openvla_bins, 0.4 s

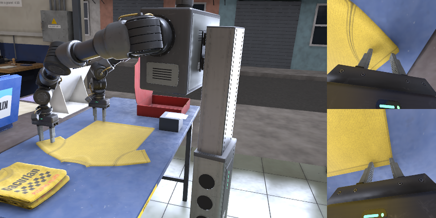R -369 57 1545, -3 96 28, -96 -11 26, 44. L -543 140 1245, -4 96 28, -96 -11 26, 50. Base. Camera 1331, 4 -96 -28

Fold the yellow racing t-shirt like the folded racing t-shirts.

128 131 129 128 128 128 102 128 130 129 128 128 128 116 128 128 128
